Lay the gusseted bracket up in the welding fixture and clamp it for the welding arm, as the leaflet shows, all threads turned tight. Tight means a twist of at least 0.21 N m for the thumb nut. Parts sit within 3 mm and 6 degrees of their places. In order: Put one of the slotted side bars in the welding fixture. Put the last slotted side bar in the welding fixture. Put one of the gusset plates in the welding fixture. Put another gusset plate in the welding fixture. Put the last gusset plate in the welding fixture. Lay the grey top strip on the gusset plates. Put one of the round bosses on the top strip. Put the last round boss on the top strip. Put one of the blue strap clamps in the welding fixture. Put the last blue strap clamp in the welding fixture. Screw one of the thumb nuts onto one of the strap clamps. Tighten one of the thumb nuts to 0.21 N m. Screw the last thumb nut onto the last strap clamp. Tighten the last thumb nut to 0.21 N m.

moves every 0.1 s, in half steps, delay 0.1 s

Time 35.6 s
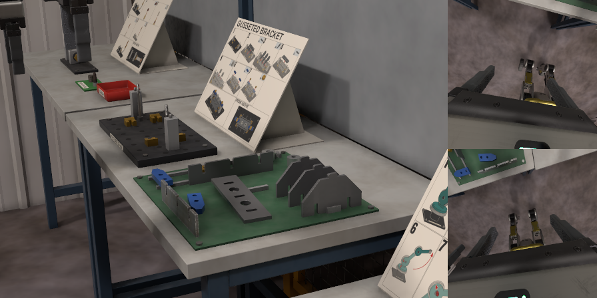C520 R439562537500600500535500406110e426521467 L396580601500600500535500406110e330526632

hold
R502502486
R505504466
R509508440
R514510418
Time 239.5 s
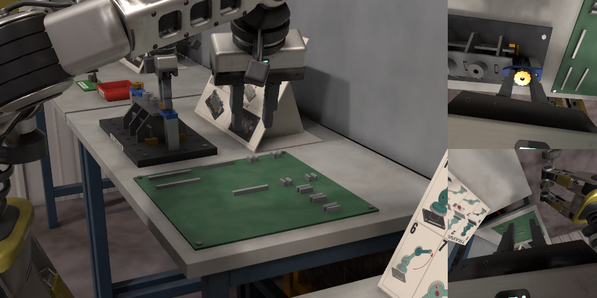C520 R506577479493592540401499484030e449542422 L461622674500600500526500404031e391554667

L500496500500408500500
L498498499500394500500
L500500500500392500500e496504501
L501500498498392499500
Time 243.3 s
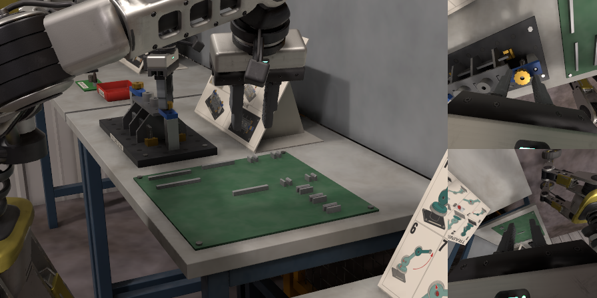C520 R506577479493592540401499484030e449542422 L462622674500600500481500402042e392550666

hold
hold
L500500500502546501460e497508501
L500500500502592501460
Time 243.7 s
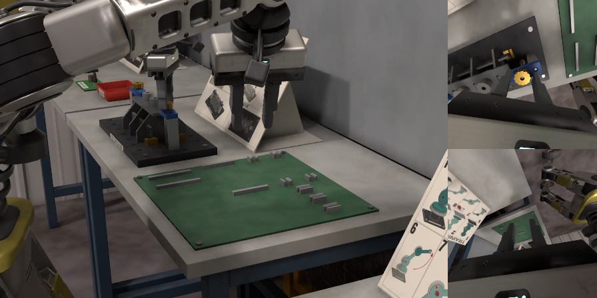C520 R506577479493592540401499484030e449542422 L461622674500600500476500403042e392550666

L500500500500608500460
L500500500500608500490
L500500500500608500490
L500500500500608500490
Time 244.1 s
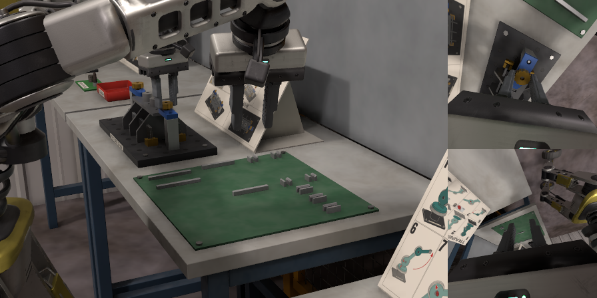C520 R506577479493592540401499484030e449542422 L462622674500600500413500451031e391551667

L500500500500608500500e497508501
L500500500500608500500
L500500500500608500500
L500500500500608500500
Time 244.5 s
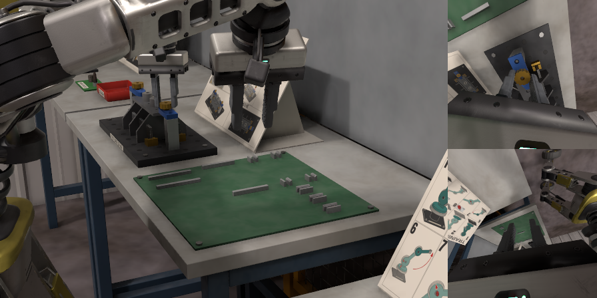C520 R506577479493592540401499484030e449542422 L462622674500600500409500541031e391552667

L500500500500608500500
L500500500502610501500
L500498500502610501500e496506501
L500498500500608500500
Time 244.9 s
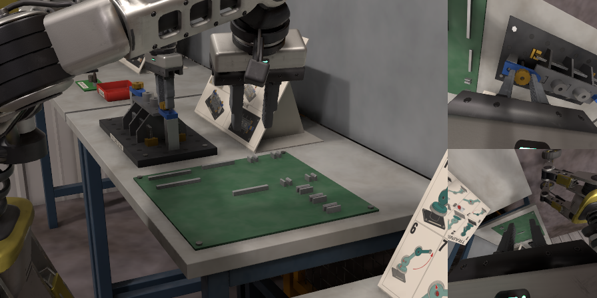C520 R506577479493592540401499484030e449542422 L462622674500600500469500595031e391553667

L500498500500608500500
L500498500500608500500
L500498500500608500500
L500498500501608498500
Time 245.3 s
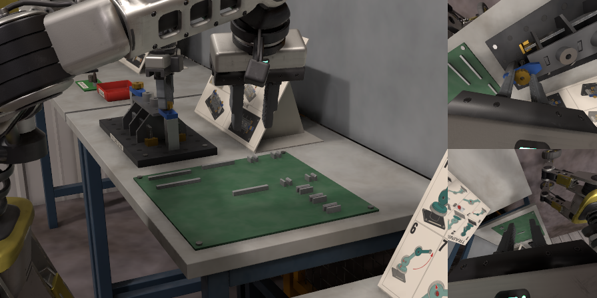C520 R506577479493592540401499484030e449542422 L462622674500600500549500587031e391553667

L500498500501608498500e494508500
L500498500502608501500
L500498500502608501500
L500498500500608500500
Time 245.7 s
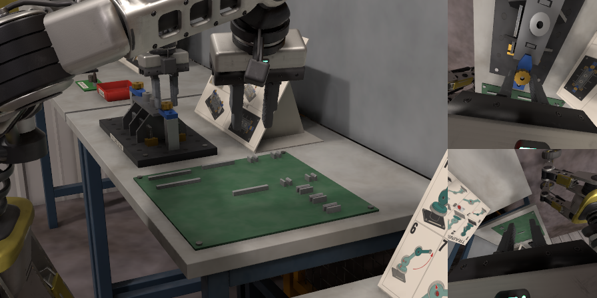C520 R506577479493592540401499484030e449542422 L462622674500600500595500533031e391554667

L500498500500608500500
L500498500500610500500
L500498500500610500500
L500498500500608500500
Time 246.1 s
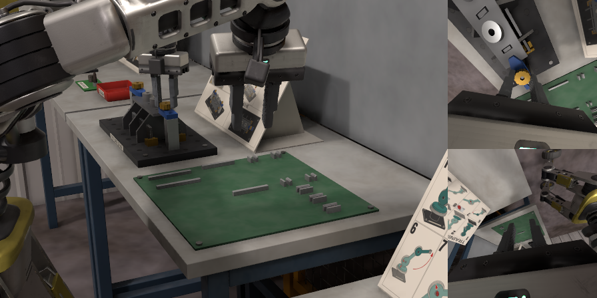C520 R506577479493592540401499484030e449542422 L462622674500600500582500443031e391554667

L500498500500608500500e494508500
L500498500500600500500
L500498500500562500500
L500498500500522500500
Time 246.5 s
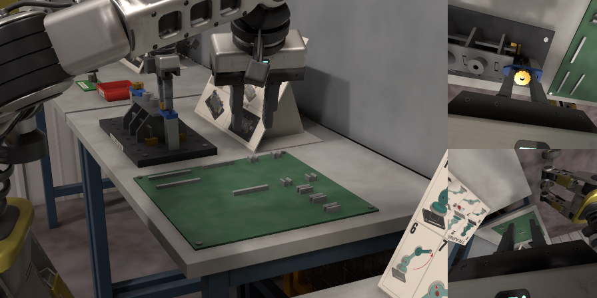C520 R506577479493592540401499484030e449542422 L462622674500600500528500404031e391555667

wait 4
L500496500
hold
hold
L500496500500456500511
L500496500500410500500
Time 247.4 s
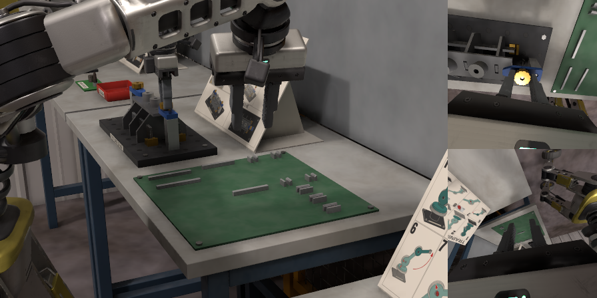C520 R506577479493592540401499484030e449542422 L462622674500600500531500405031e391555667

L498498499500396500500
L498500499500396500500
L498500499498396499500
L500500500498398499500e500502500
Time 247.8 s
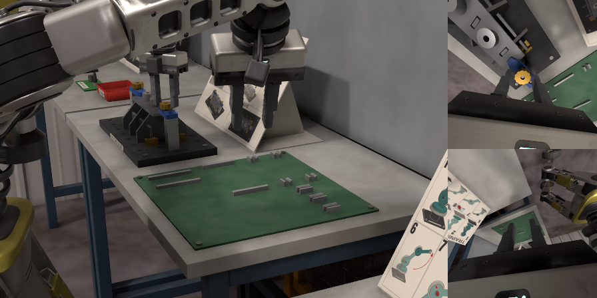C520 R506577479493592540401499484030e449542422 L461621674500600500593500464042e391553667

L500500500500398500500
L501502498500396500500
L500500500500396500500
L500500500500396500500
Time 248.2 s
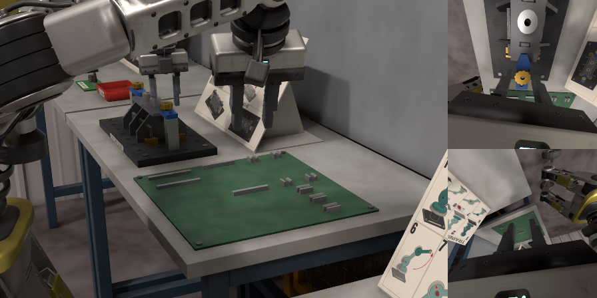C520 R506577479493592540401499484030e449542422 L461621674500600500591500541042e391553667

L500500500500396500500e502500501
L500500500500396500500
L500500500500396500500
L500500500500396500500
